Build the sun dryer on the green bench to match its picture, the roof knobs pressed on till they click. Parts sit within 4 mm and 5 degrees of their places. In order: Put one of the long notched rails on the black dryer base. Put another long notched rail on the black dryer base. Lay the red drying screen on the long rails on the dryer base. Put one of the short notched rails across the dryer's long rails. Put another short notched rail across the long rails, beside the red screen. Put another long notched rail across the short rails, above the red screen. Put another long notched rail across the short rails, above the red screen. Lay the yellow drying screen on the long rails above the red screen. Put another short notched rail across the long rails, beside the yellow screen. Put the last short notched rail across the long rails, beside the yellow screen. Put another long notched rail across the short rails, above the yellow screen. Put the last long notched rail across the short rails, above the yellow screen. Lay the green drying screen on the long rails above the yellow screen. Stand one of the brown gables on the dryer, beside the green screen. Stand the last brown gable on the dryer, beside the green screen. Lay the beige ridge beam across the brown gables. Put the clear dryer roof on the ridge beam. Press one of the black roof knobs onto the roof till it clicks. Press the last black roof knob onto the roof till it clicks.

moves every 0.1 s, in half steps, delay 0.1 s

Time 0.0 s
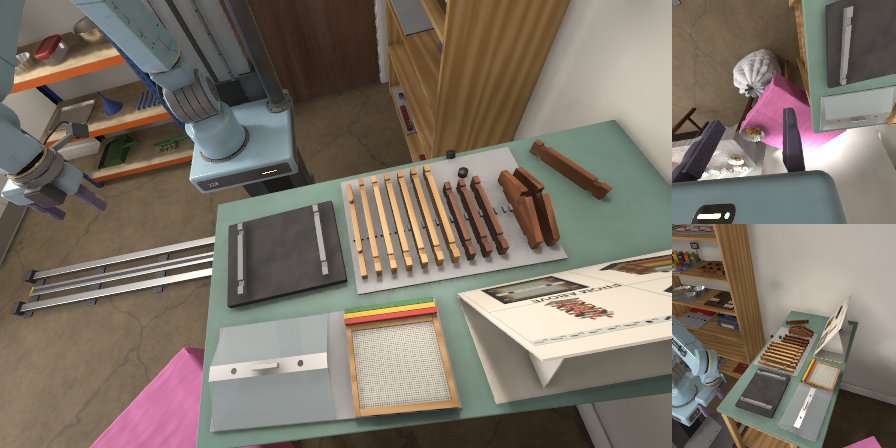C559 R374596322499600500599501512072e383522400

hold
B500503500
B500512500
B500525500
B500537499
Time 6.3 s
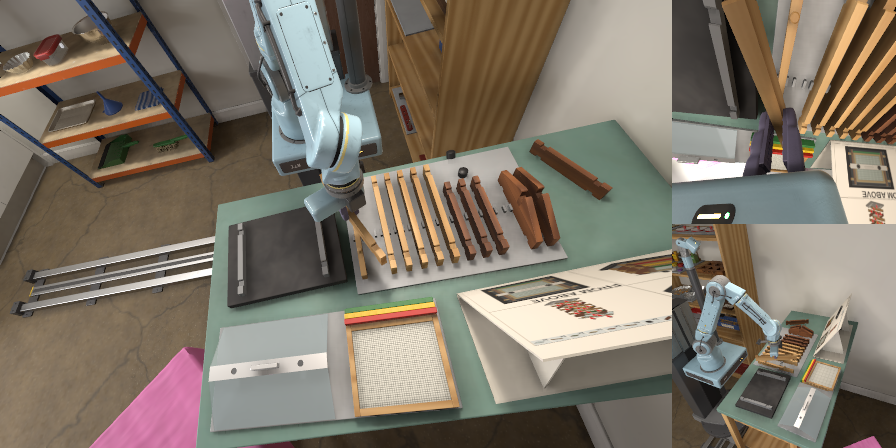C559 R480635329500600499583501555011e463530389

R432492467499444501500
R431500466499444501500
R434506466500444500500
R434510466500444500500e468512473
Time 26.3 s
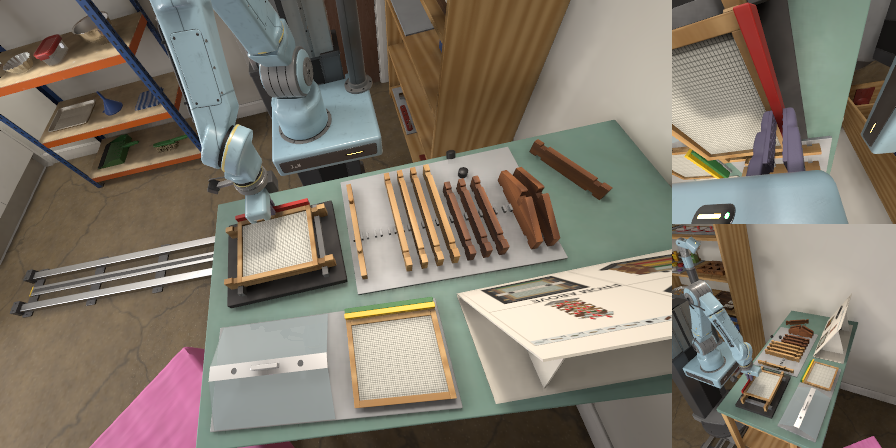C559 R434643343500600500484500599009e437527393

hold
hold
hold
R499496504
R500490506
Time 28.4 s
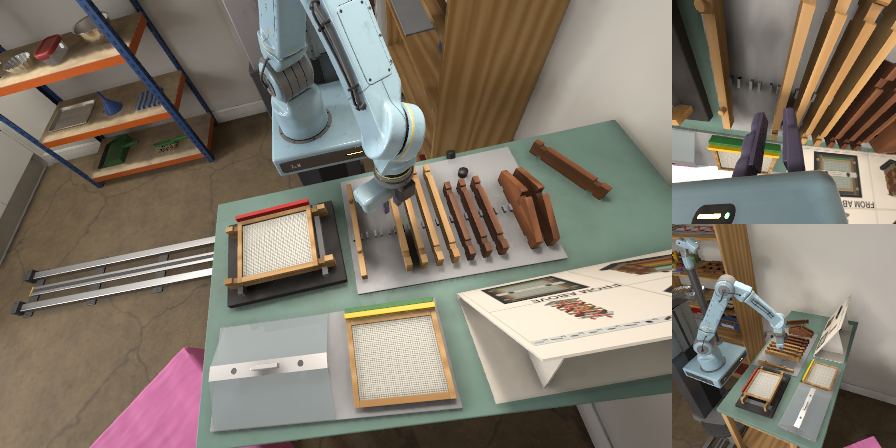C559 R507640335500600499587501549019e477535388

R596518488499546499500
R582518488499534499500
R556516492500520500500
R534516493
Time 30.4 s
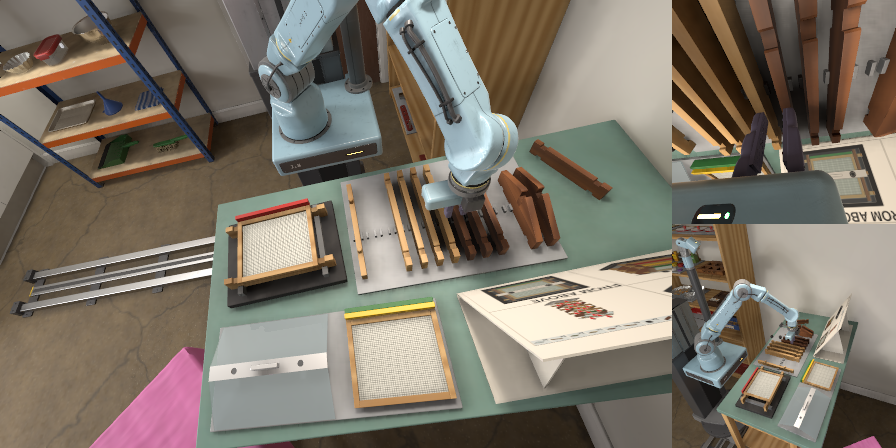C559 R537649332499600499599501513019e498548385

R506516500
R500522500
R496520499
R496512499499500499481
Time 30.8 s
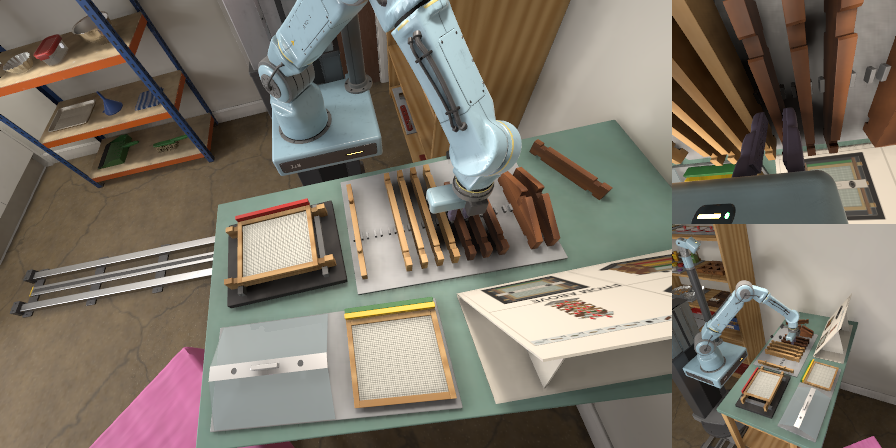C559 R538653332500600499599501512019e500551384

R497506500
hold
hold
hold
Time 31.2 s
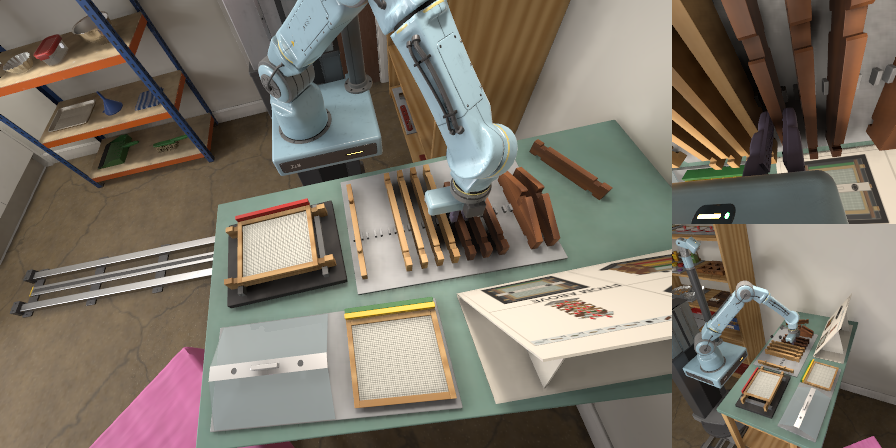C559 R538654332500600498599500512011e500551383

hold
R500498500
R500482500
R494462500
R474432498
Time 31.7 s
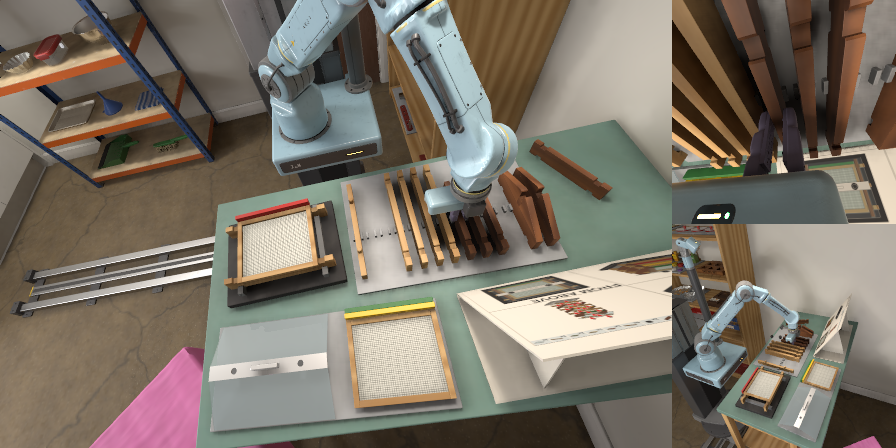C559 R538653332500600498599500512011e500550384

R452414496
R422416493
R399430491501498501500
R388448489
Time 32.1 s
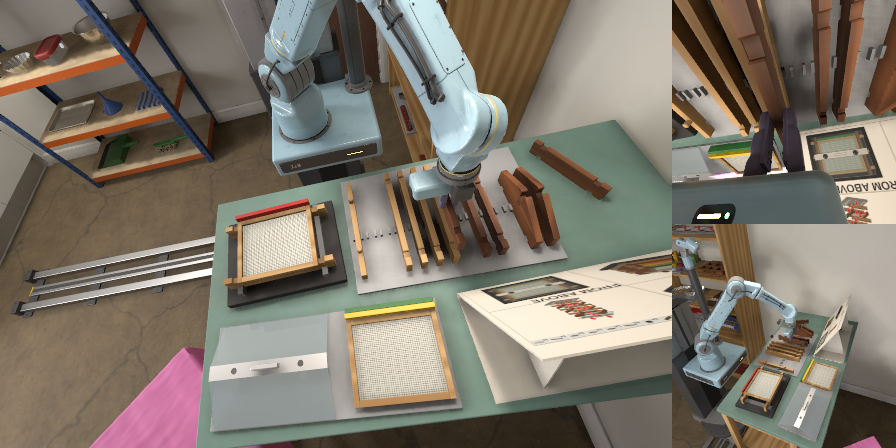C559 R528636331500600498599500512011e489540389

R379458489
R376466489500498500500
R375472488
R372478488
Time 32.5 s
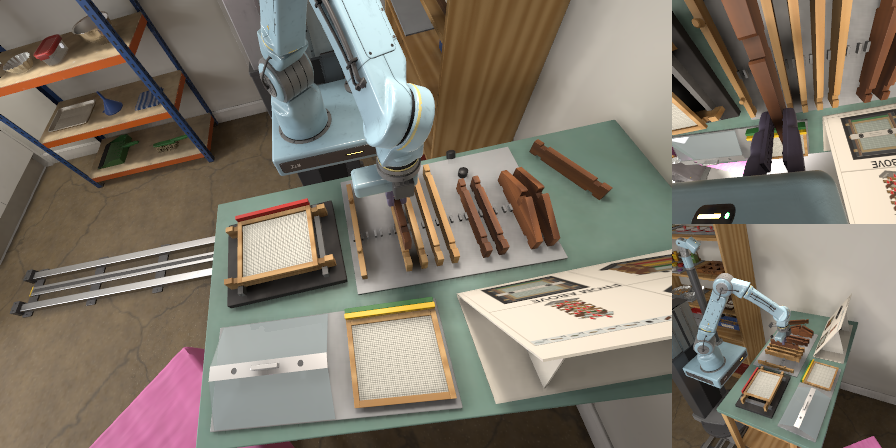C559 R502627328500600498599500513011e474532392

R372484488501498501500
R376488489
R375492488500498500500
R372496488
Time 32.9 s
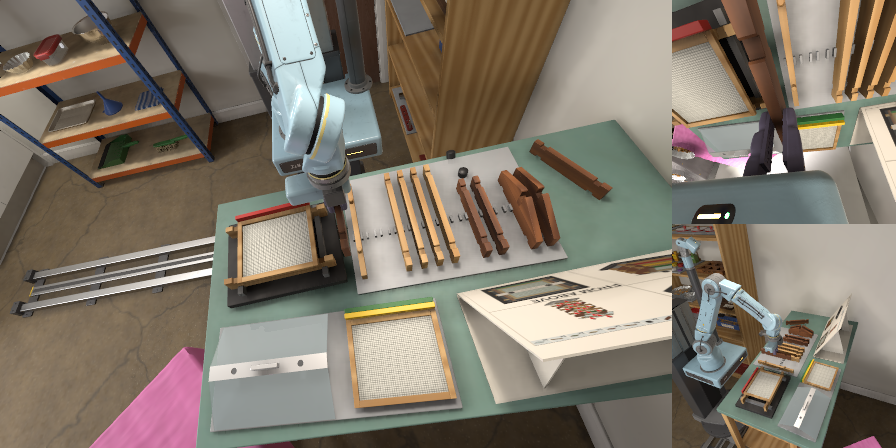C559 R475623326500600499599500515011e461528394

R372500488500498500500
R375506488
R375510488e468508476
R372518488
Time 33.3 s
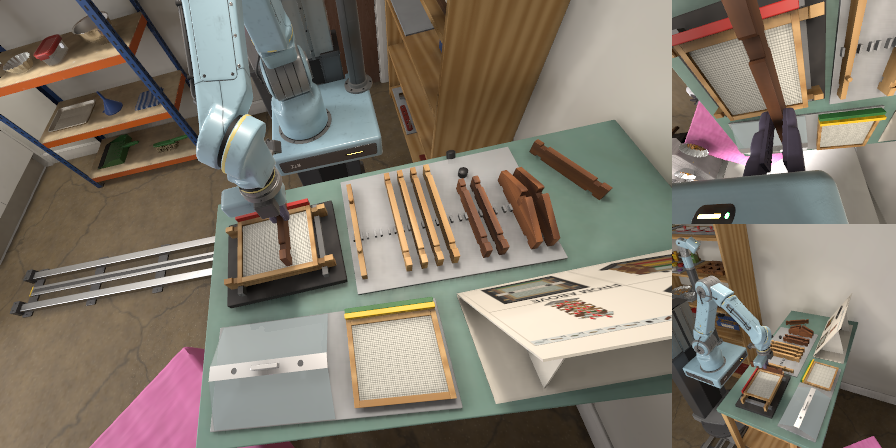C559 R447623323500600499599500516011e452527392

R378526488
R393538489499498501500
R418548492
R455546496
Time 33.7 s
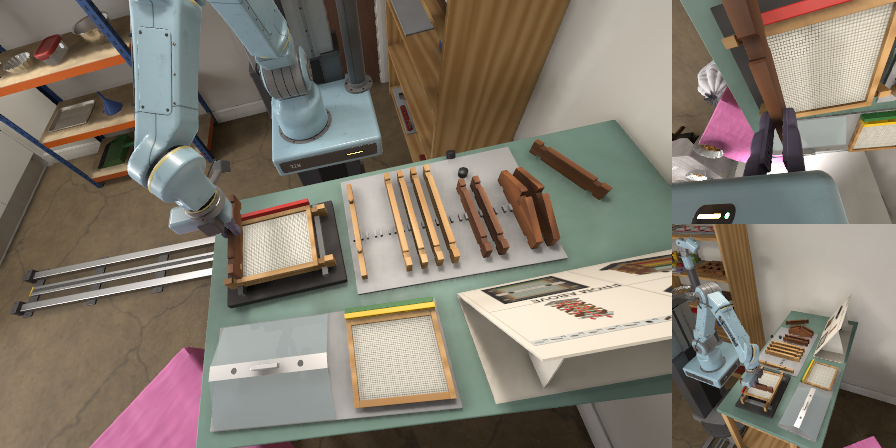C559 R421629320500600499599500517011e443531384

R484536499
R500522500
R500510500
R500502500
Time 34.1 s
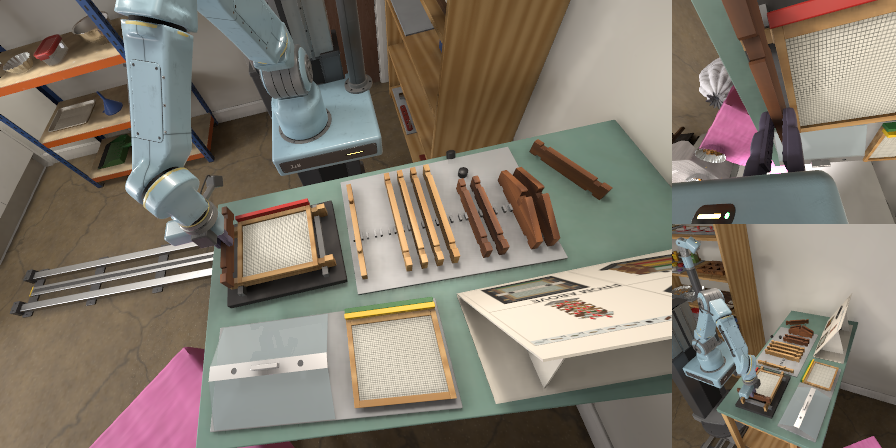C559 R415637320500600499598501517011e440534379

hold
hold
hold
R501506499500502500500
R503510500
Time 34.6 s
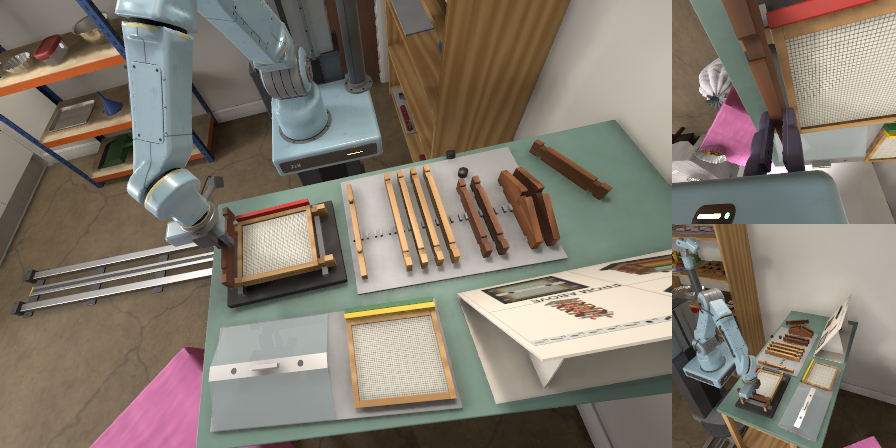C559 R415637320500600499599501517011e440534378

R503512500
R501512499
R500518500
R500520500
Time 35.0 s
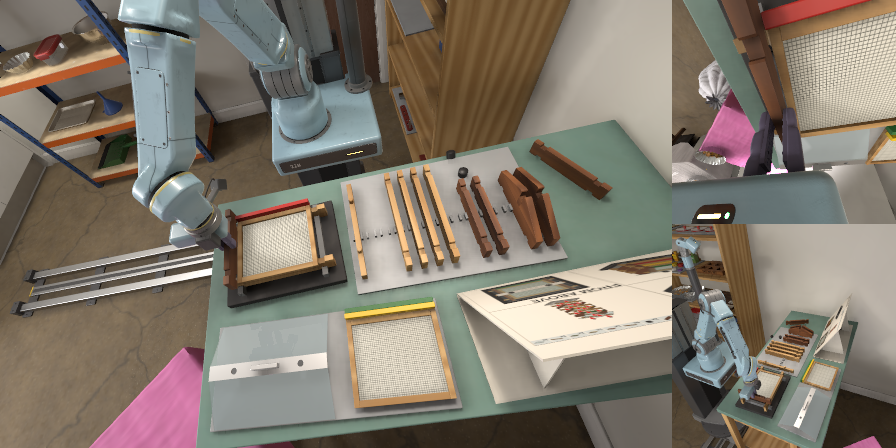C559 R415639320500600499599500516011e440535377

R500518500
R500514500
R500510500
hold
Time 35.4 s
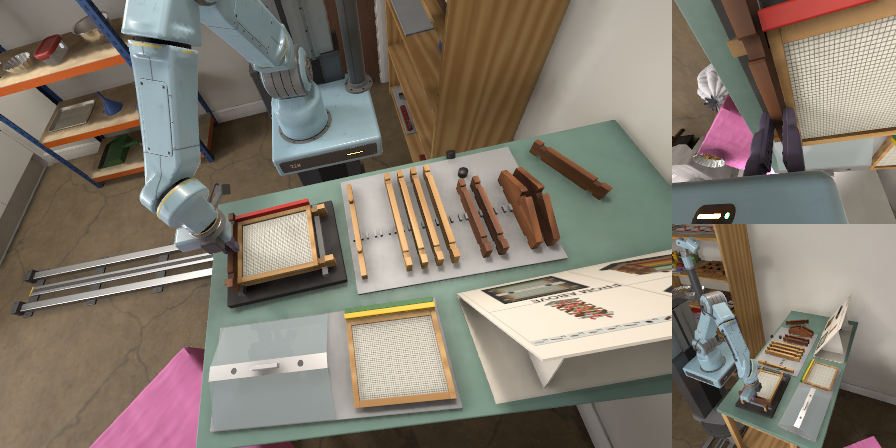C559 R415643320500600499599501517011e440536375

R500502500
R500500500
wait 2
R500500500500500500510
R500500500500500500507
hold
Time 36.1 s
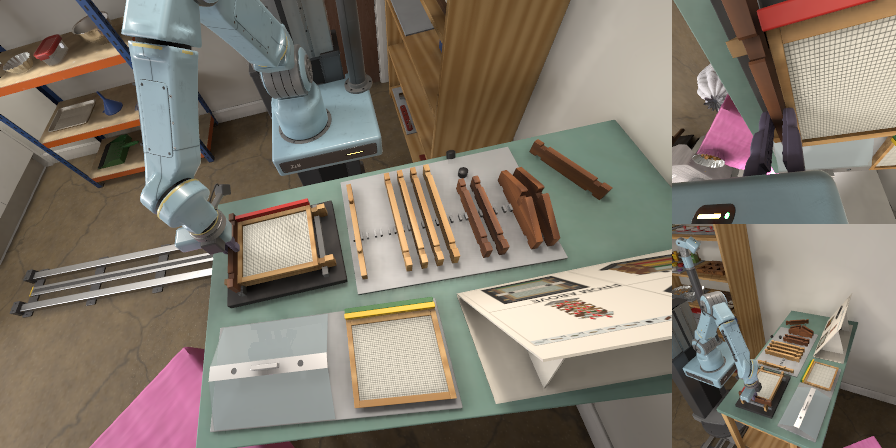C559 R415643320500600499599501517012e440536375

hold
R501498501
R503494503
R504480501
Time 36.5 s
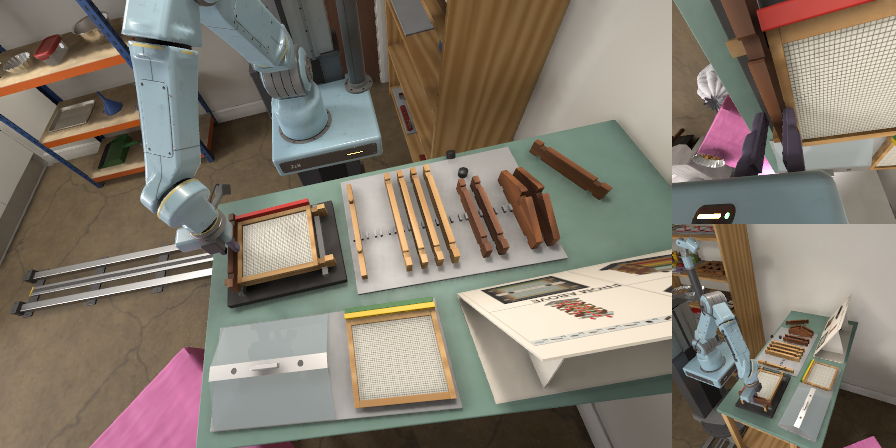C559 R415643320500600499599501517018e440536375

R506458500
R533454503
R581472507
R616492510
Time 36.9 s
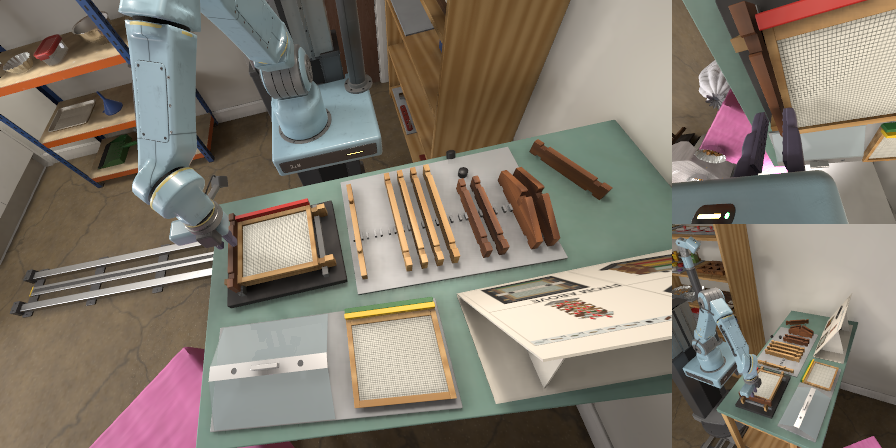C559 R418636320500600499599501516018e442533380

R624502511
R625504512501502499500
R625506512
R625508512500502500500
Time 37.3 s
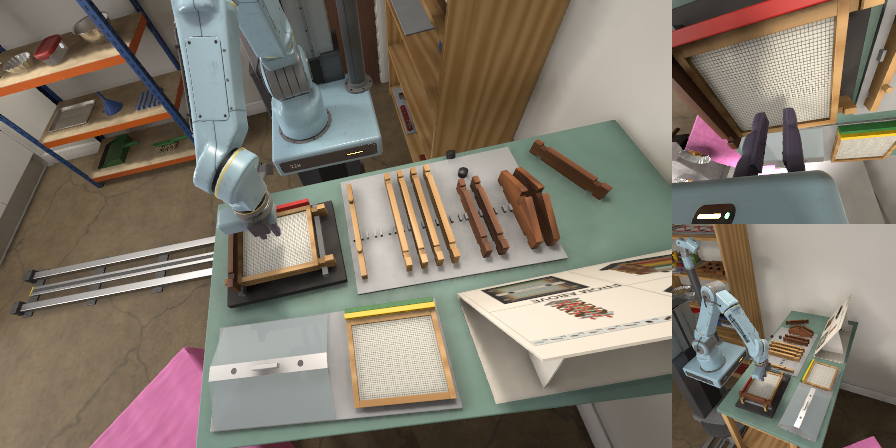C559 R445635323500600499599500516018e453531385

R625508512
R628510512e563510506
R625510512500502500500
R625510512
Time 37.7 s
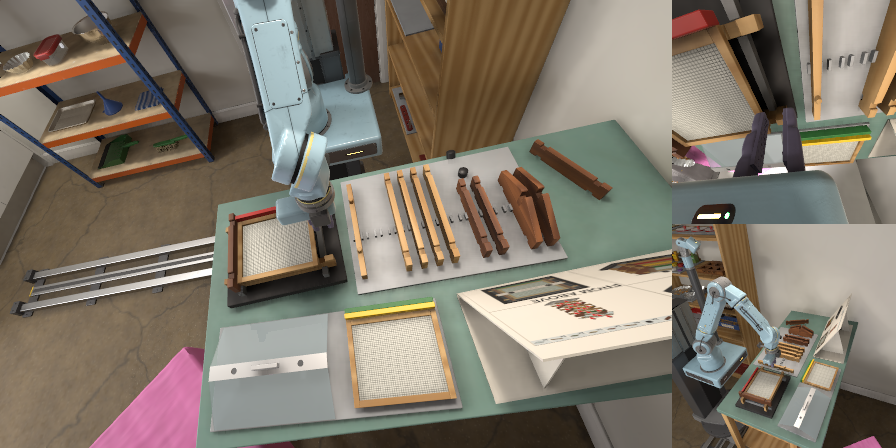C559 R472637325500600499599500515018e465532387

R625510509
R626512511501502499500
R625514512
R625514512500502500500
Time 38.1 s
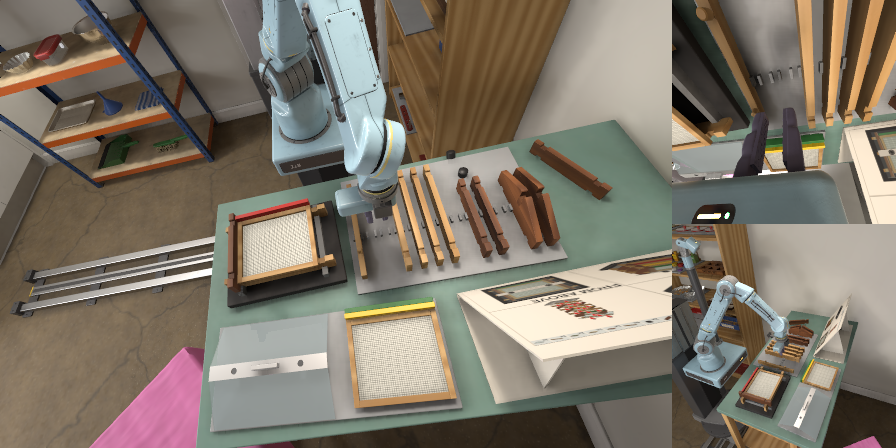C559 R500639328500600499599500513018e479536388

R624514511
R616516510
R604516509
R581516507
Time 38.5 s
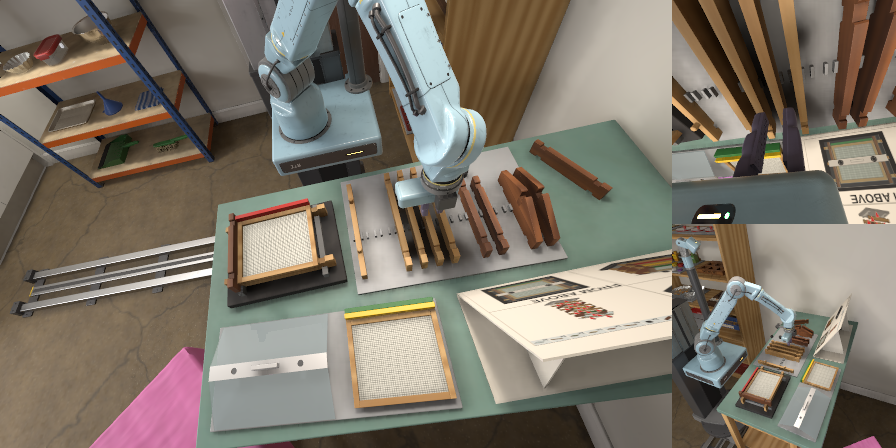C559 R527643331499600499599501512018e493543388

R550514505
R526512502
R510508501
R503504500
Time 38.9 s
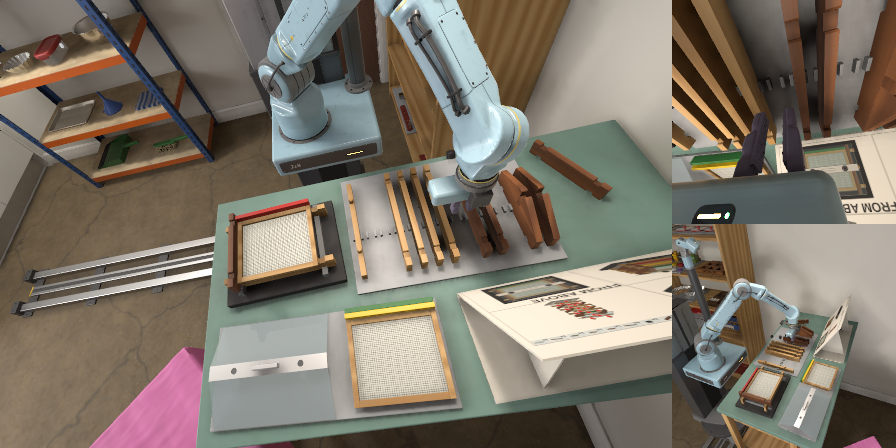C559 R539646332499600499599501512018e500548387

hold
hold
hold
R521510503
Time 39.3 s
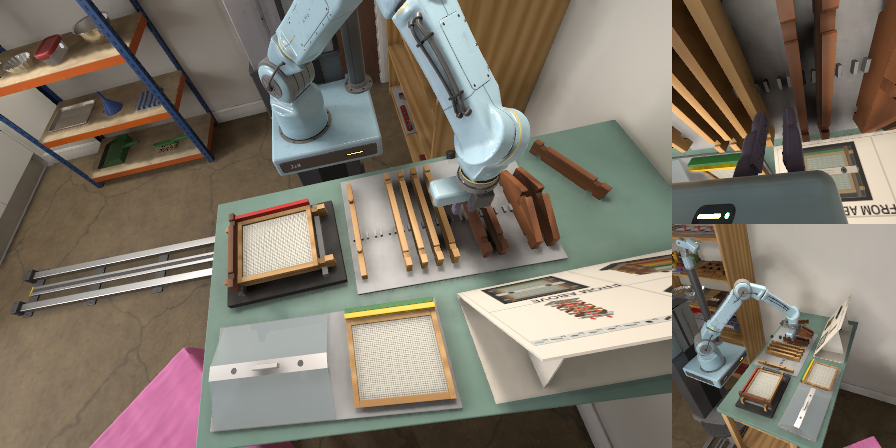C559 R540646332500600499599500512018e501549387

R541518505
R538520506
R520516502
R507518501
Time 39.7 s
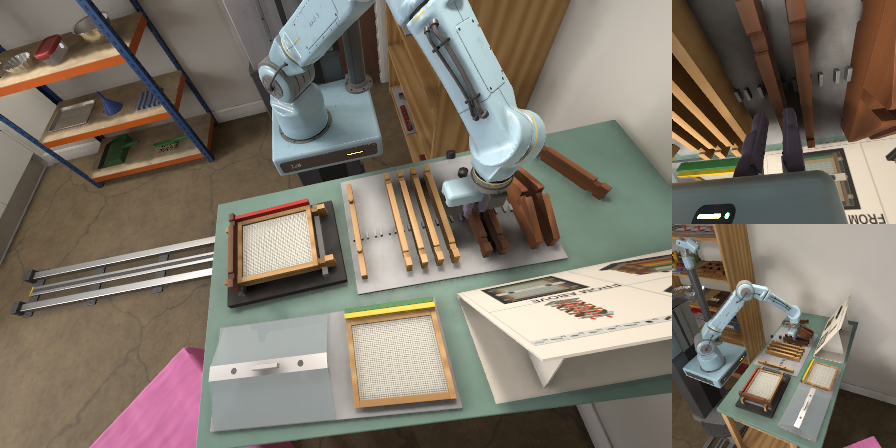C559 R546650333500600499599501512018e505552387

R503520500
R496518499
R493514499500500500482
hold
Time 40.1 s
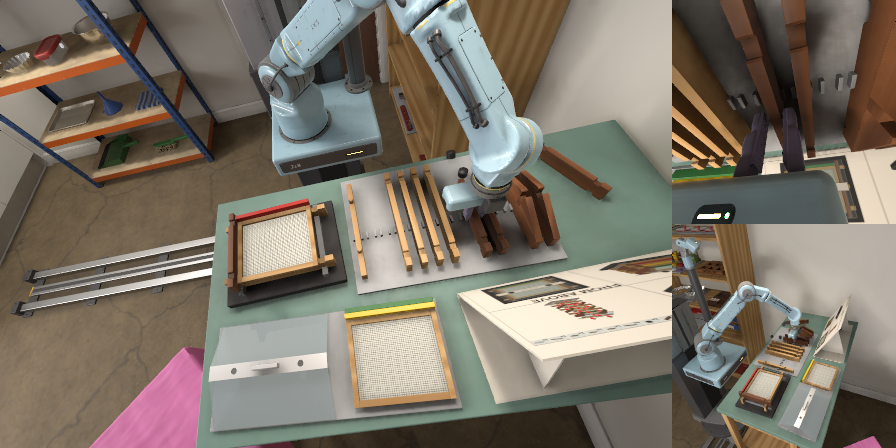C559 R546654333500600499599500512018e506554386

hold
hold
R500498500
R500484500
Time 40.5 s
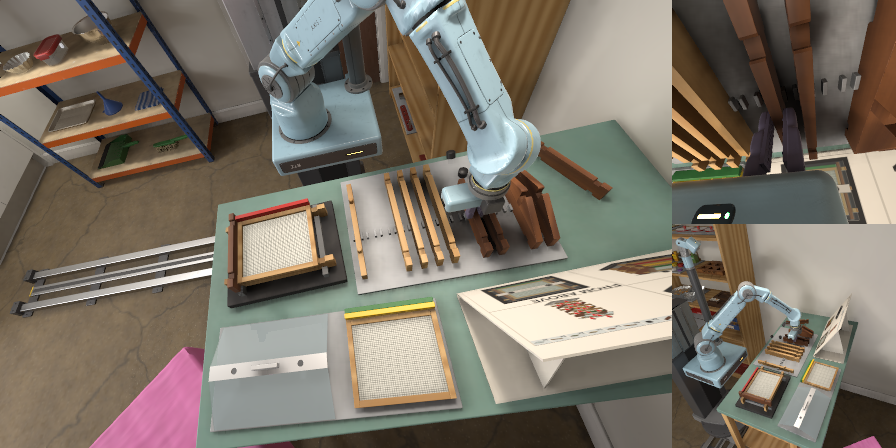C559 R546654333500600499599500512011e506554386

R493464499
R463446499e471462520
R428436496
R404438495
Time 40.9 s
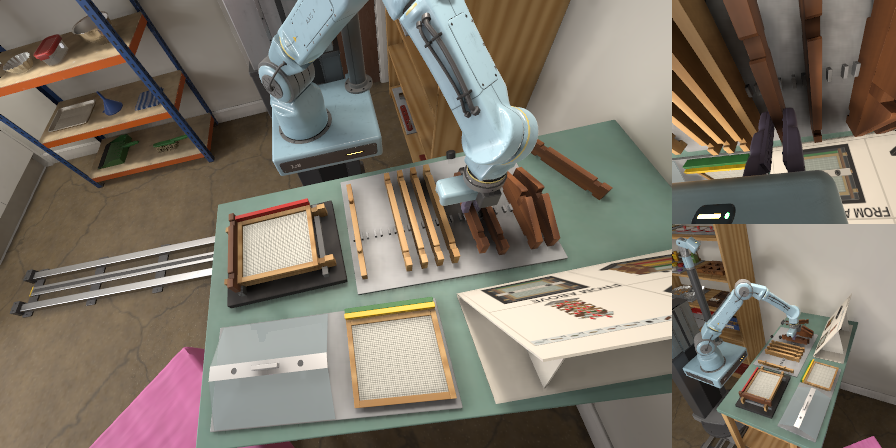C559 R541645332500600499599500512011e503550388

R389448493500498500500
R384456493
R381460493500498500500
R379466492501496501500
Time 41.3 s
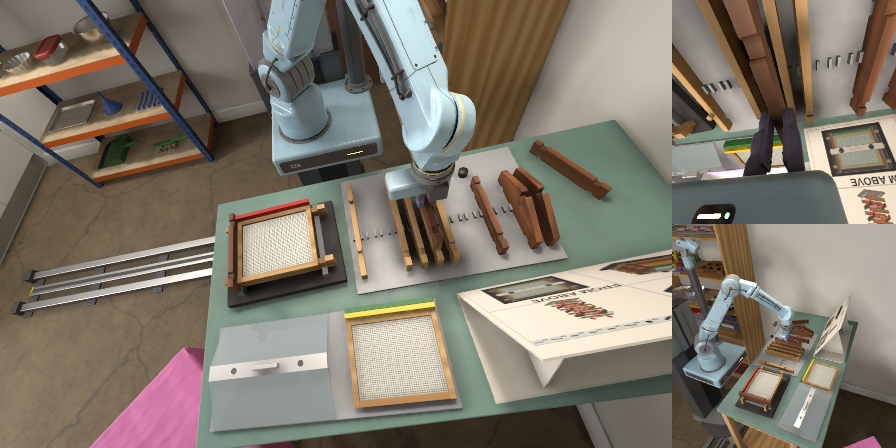C559 R516634331500600498599500513011e487538391

R381470493
R378474493500498500500
R375480494500498500500
R374490492
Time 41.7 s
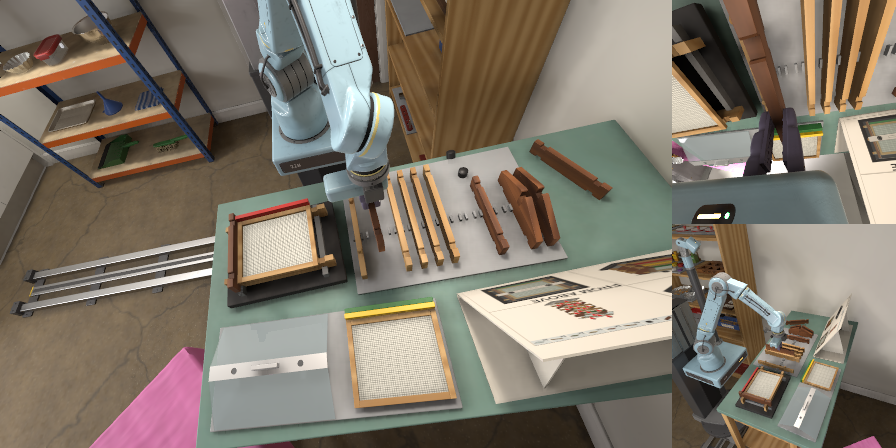C559 R490628329500600499599500516011e472530394

R382502492501498501500
R396520494
R421538495
R457540496499500501500
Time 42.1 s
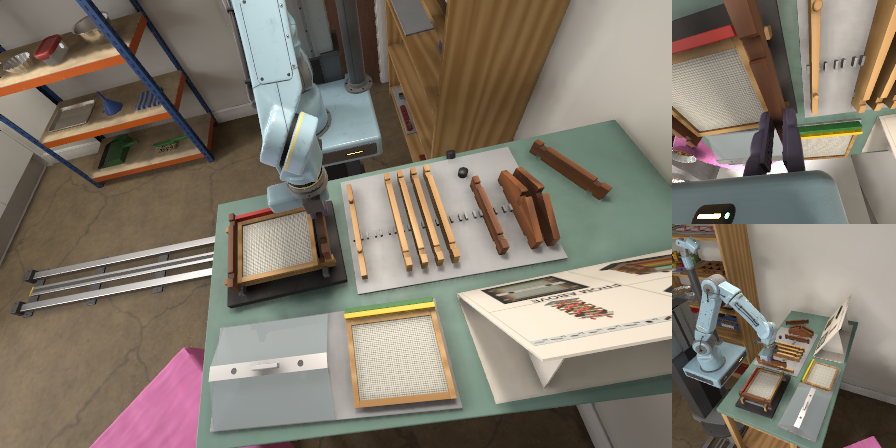C559 R466630328500600500599500517011e462528393

R483534498
R500520500
R500512500
hold
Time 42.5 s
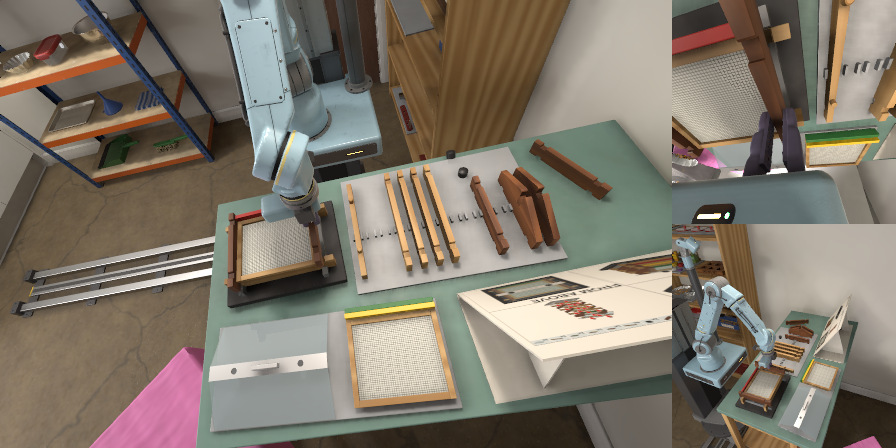C559 R462636327499600500599501517011e461530388

hold
hold
R501514499497502497500
R503526500
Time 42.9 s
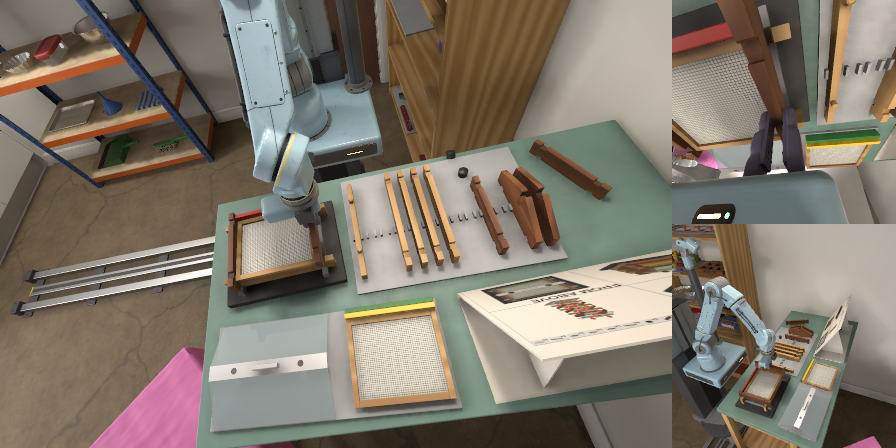C559 R462637327499600500599501517011e461530388

R503528500
R501530501499500499500
R501536499e511514480
R500538500
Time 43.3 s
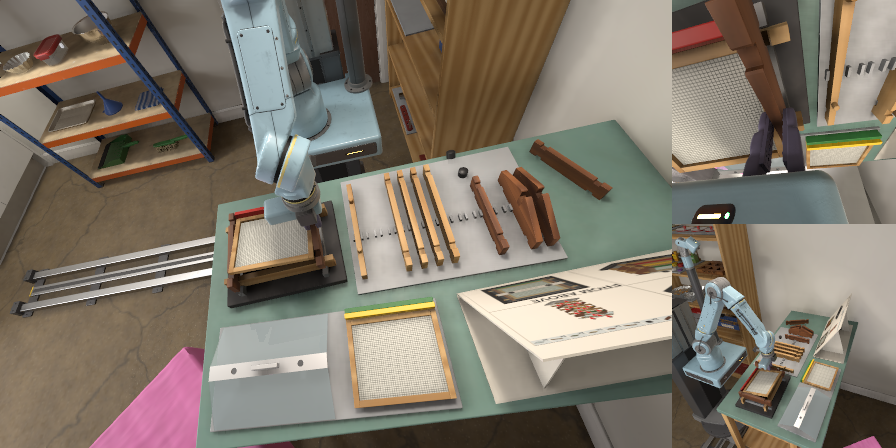C559 R462640327500600497599500516011e461531386

R501532501
hold
R501520501
R501518501
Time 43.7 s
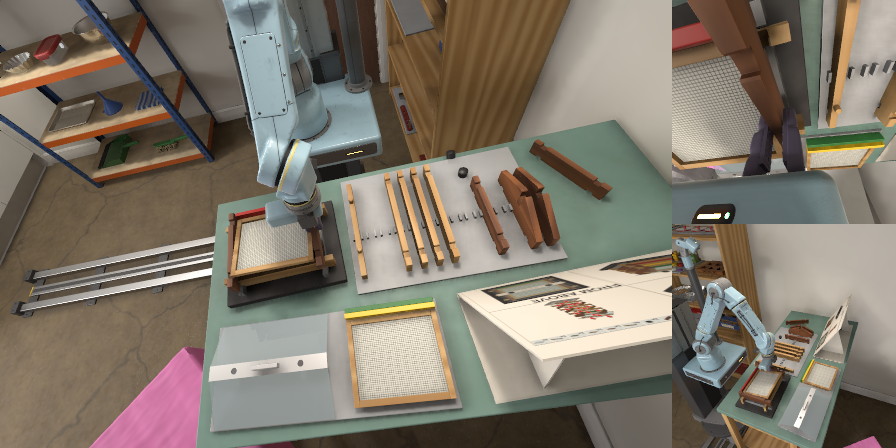C559 R462641327500600497599500516011e462532385

hold
hold
R501506501501500499500
R500498500499500499500
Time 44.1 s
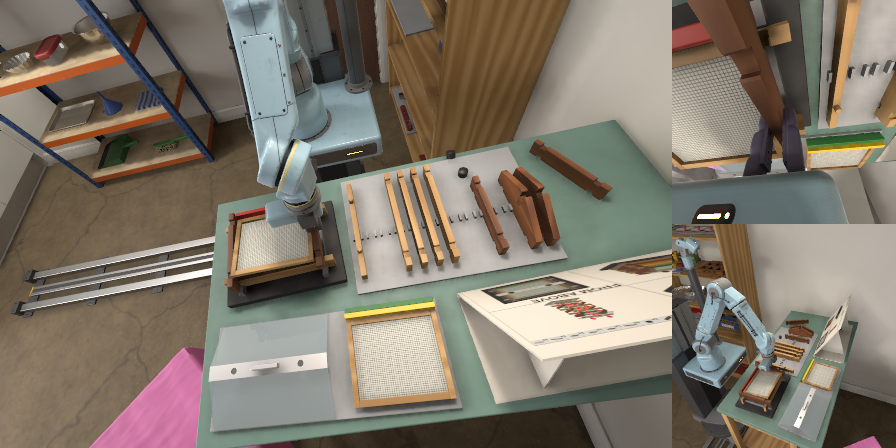C559 R462641327500600497599500517011e462532385

R500490500
R503484500
R508486500496500499500
R517490499490500499500
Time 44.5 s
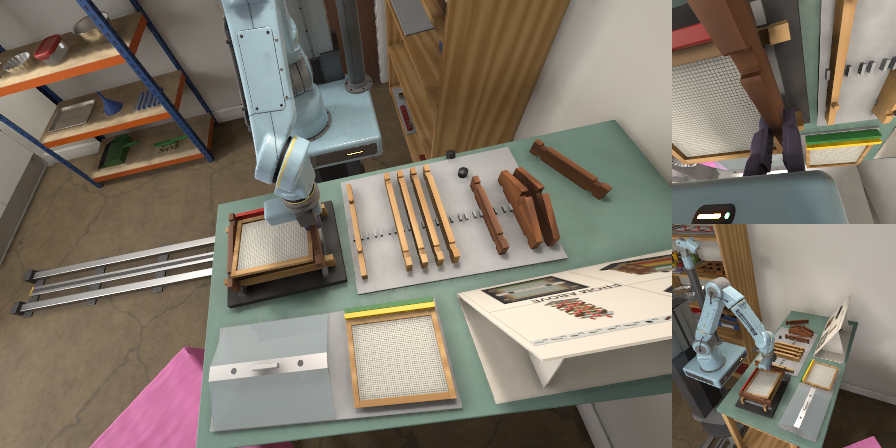C559 R462639327501600496599500517011e462531387

R518496501486500498500
R517502502483500498500
R511506500481500496500
R506506500484500496500
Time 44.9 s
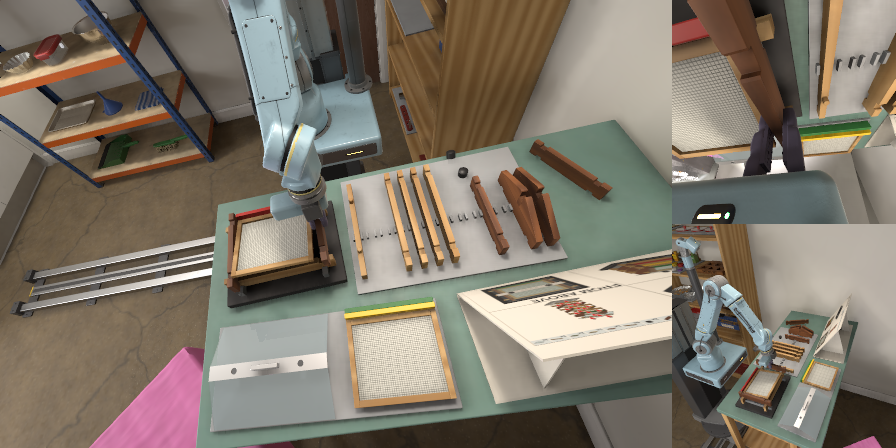C559 R466639327503599485599500517011e462529391

R500506500491500498500
R500504500
hold
hold
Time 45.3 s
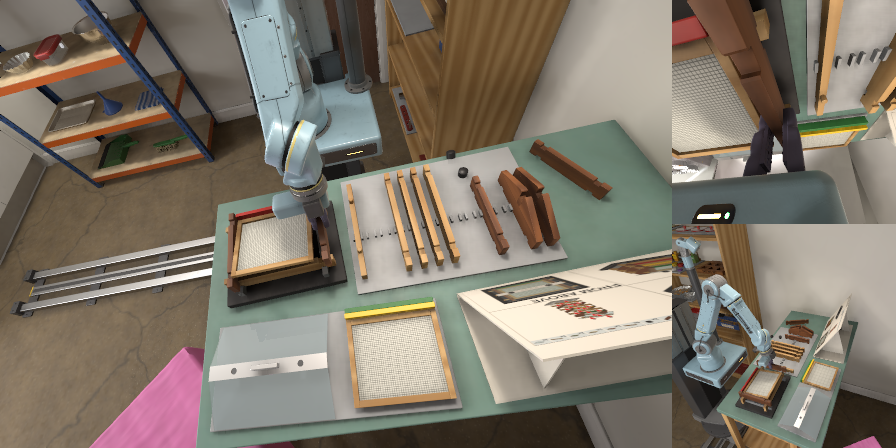C559 R466640327504598479599499517011e461528392

hold
R500510500500500503500
R500518500
R500520500
R499516501
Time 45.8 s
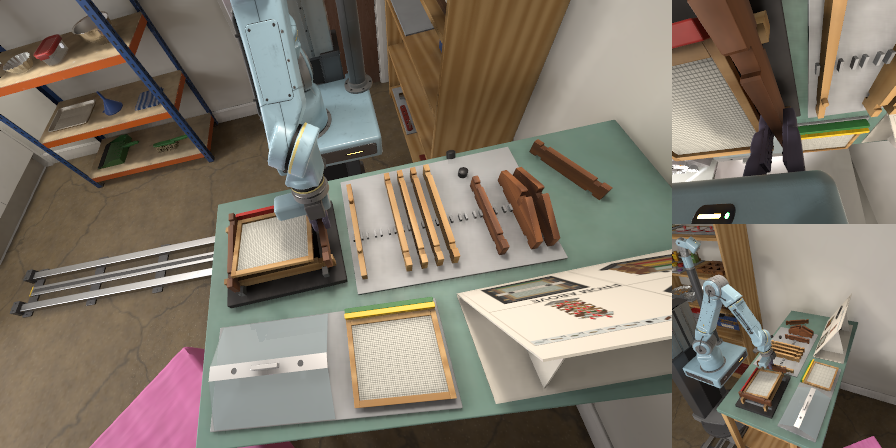C559 R466642327503598480599500517011e462529390

R500512500
R500508500
hold
hold
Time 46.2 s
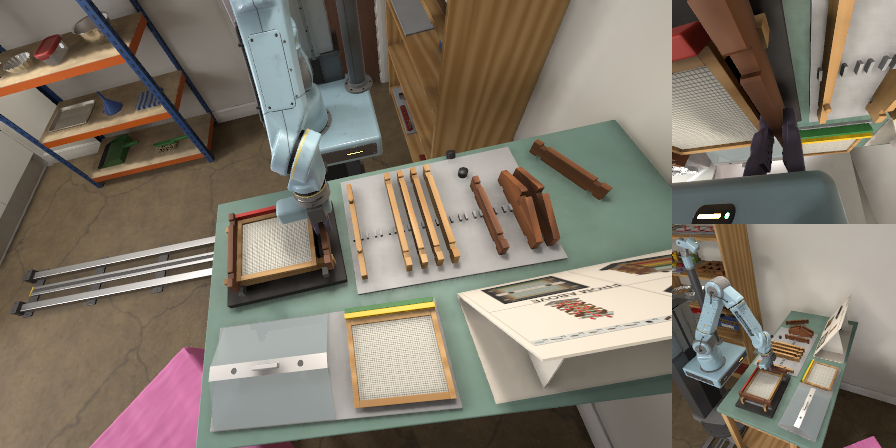C559 R466644327503598480599500517011e462530388

R500502500500500500510
R500502500500500500505
hold
hold
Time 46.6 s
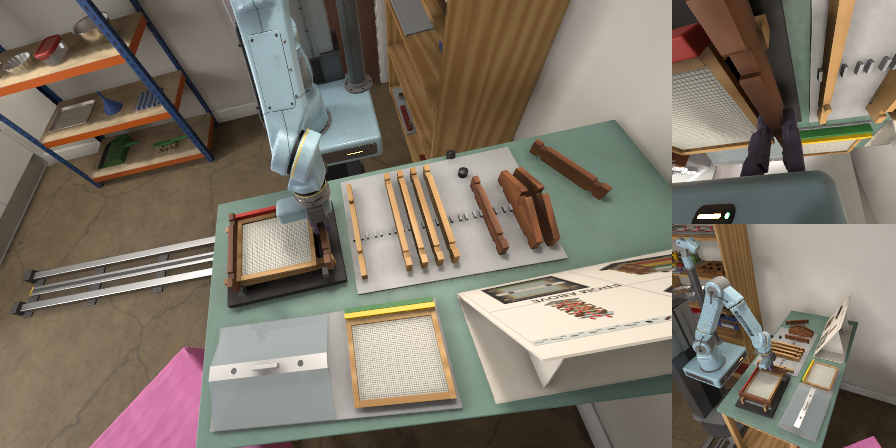C559 R466645327503598480599500517016e462530388

hold
R501496501509500502500
R502490504520500505500
R502488504526500505500
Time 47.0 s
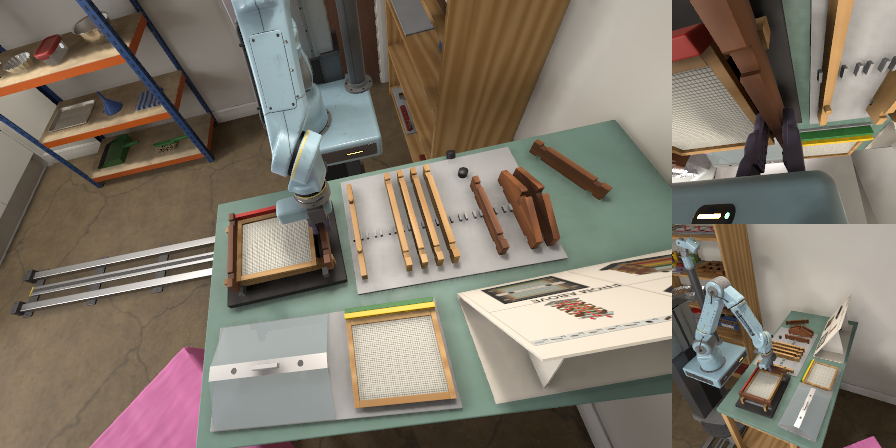C559 R466644327502599484599501517016e463531388

R499490504524500503500
R497494503516500504500
hold
hold
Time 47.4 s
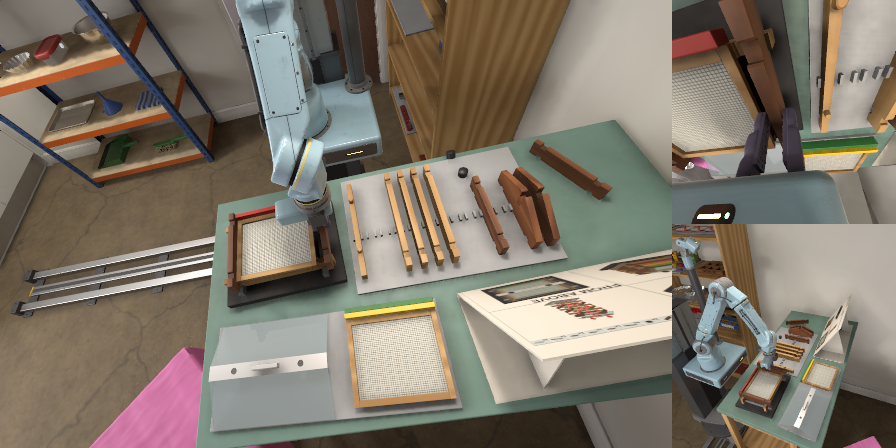C559 R466642328499600499599501517016e465532386

hold
R500502500500500500484
hold
hold
hold
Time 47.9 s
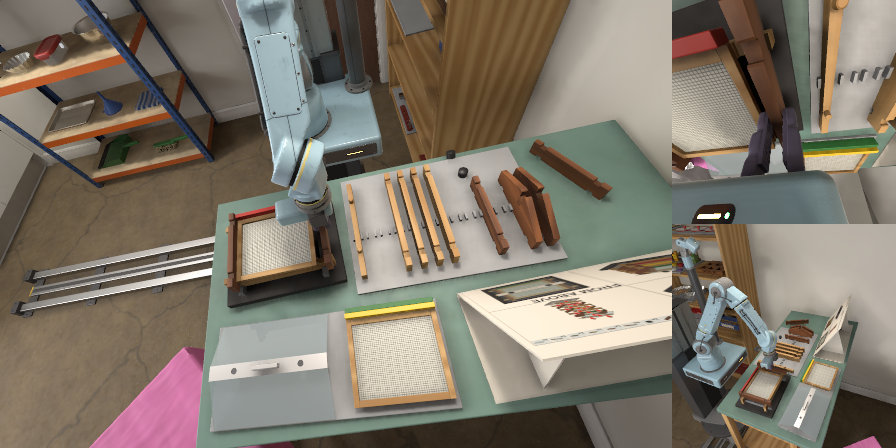C559 R466642328499600499599501517012e465532386

hold
hold
R500498500
R500496500
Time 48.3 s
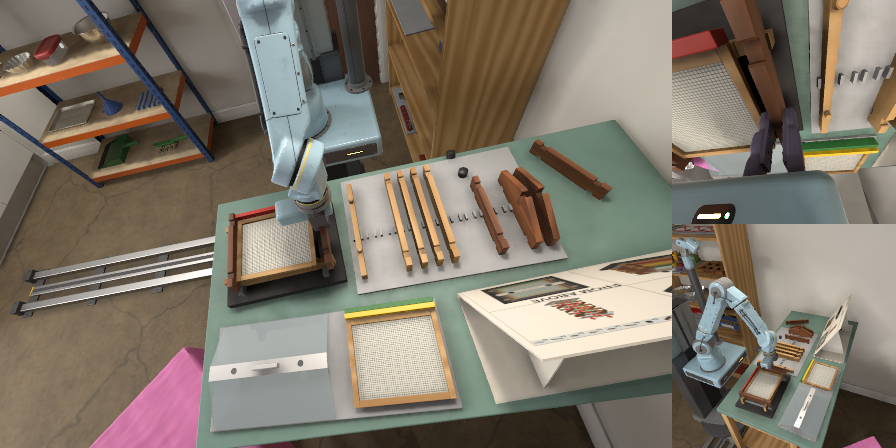C559 R466642328499600499599501517011e465532386

R494494500
R486494498
R481496496
R483498498
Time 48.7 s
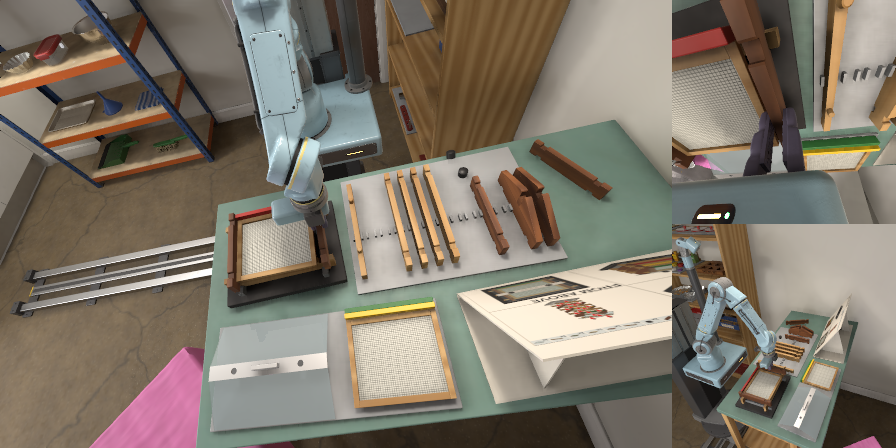C559 R464641328499600499599501517011e464532386

R489502498
R493504499
R497510500
R500514500
